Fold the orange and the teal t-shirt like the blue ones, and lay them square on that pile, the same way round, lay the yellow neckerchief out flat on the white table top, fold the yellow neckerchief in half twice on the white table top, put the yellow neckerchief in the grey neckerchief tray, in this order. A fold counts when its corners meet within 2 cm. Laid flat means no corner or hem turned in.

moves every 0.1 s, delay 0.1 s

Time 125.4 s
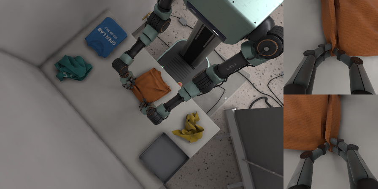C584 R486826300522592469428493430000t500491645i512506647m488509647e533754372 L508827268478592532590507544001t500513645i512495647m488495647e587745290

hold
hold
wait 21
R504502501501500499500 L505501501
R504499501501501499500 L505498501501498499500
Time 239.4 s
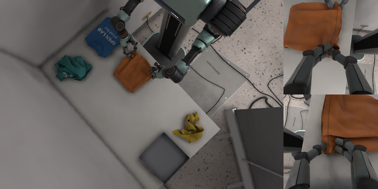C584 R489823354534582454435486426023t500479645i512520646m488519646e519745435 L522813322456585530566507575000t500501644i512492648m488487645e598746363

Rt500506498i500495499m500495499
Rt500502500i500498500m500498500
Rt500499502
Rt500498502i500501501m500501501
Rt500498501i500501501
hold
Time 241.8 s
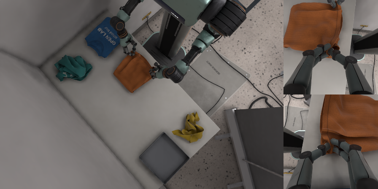C584 R489822354534582454435486426000t500492643i512507644m488509645e519745435 L522813322456585530566507575000t500501644i512492648m488487645e598746363

R493484501 L500494498498500501500
R492481501501500501500 L500492497498500502500
R491480502 L499491497498500502500
R492480502501500501500 L499492497498500502500
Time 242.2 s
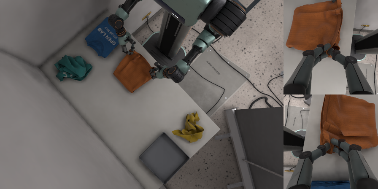C584 R487816354533583455435486426000t500492643i512507644m488509645e518745437 L522810321455584528566510575000t500501644i512492648m488487645e599746363

R493483501 L499493498
R495486501 L500494498499500501500
R496491501 L500496498499500501500
R497494500 L500498499
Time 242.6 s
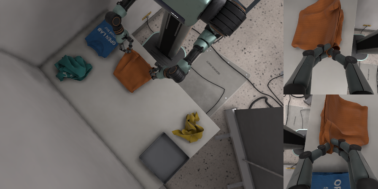C584 R484809355532584456435486425000t500492643i512507644m488509645e517745438 L522807319453584527565513575000t500501644i512492648m488487645e600746363

R499497500
hold
hold
hold
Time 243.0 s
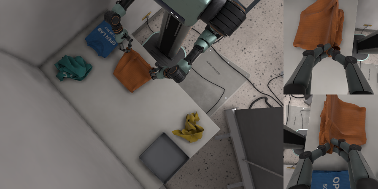C584 R483808355533584456435486425000t500492643i512507644m488509645e516745438 L522807319453584526565514574000t500501644i512492648m488487645e600746363

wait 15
R499497499 L499496499
R498494498500501500500 L498493498
R497488496 L496489495500501500500
R495483493500502500500 L494484492499502500500
R492478489500502500500 L490479487499502499500
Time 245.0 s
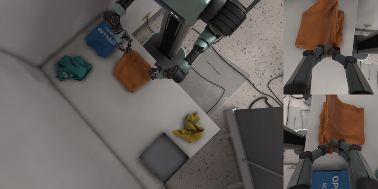C584 R482805354532584455434486426000t500492643i512507644m488509645e516745438 L521805318453584526566514574000t500501644i512492648m488487645e600746362

R488474486501503500500 L486476484500502499500
R485474485501503500500 L482475482500503499500
R483476484 L481477481499503499500
R482478483501502500500 L479479481498502497500
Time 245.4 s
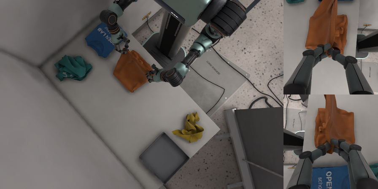C584 R478796349530584455431486429000t500492643i512507644m488509645e514747433 L515796312454585527568514572000t500501644i512492648m488487645e593749356

R480480482502502500500 L478481481498501496500
R479482482502502500500 L477483481499501496500
R479485482502502500500 L477485481499501496500
R482487484 L480487483498501497500
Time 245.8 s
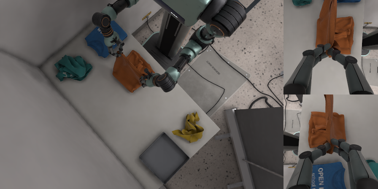C584 R469787341529585456430488430000t500492643i512507644m488509645e506751424 L506788304459587526570512570000t500500644i512492648m488487645e579752349

R486490487501501500500 L485490487499501498500
R491493492501501500500 L490494491
R495496496 L494496495499500499500
R499498499
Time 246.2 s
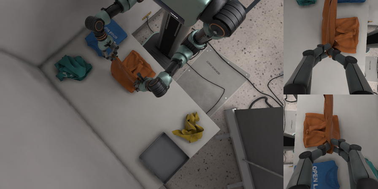C584 R463783335528586457428489431000t500492642i512507644m488509645e499753417 L499784297463589526572510569000t500500644i512492648m488487645e569752342

hold
L501499501
R500499500
hold
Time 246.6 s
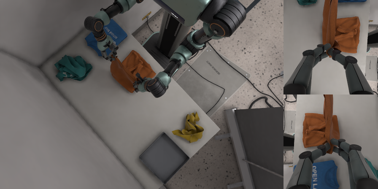C584 R462783335528586457428489431000t500492642i512507644m488509645e498753416 L499784297463590525572510569000t500500644i512492648m488487645e568752342

hold
hold
L502498501
hold
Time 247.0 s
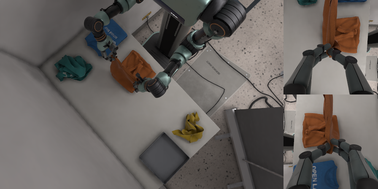C584 R462783334528586457428489431000t500492642i512507644m488509645e498753416 L499784297463590525572510569000t500500644i512492648m488487645e568752342

hold
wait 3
B501500500
R501499501 B508500499
B522501496
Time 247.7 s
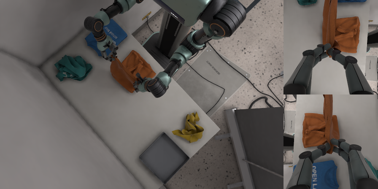C584 R462783334528586457428489431000t500492642i512507644m488509645e498753416 L499783297463590525572510569000t500500644i512492648m488487645e568752342

B538501493
R497501496501500500500 B551501491
L495503494 B556501491
B555502491
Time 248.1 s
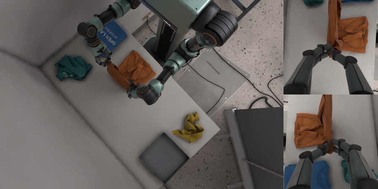C584 R451783324527586457427489433000t500492642i512507644m488509645e489753407 L487783286463589525573511567000t500500644i512492648m488487645e558752332

B549501492
B537501493
R505497506 B521500496
hold
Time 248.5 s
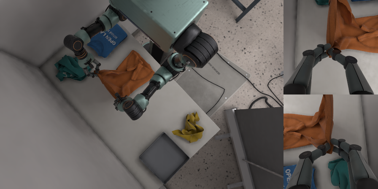C584 R437783311526586457425490434000t500492642i512507644m488509645e477753392 L472784271464590527575510566000t500500644i512492648m488487645e544752316

hold
hold
hold
hold
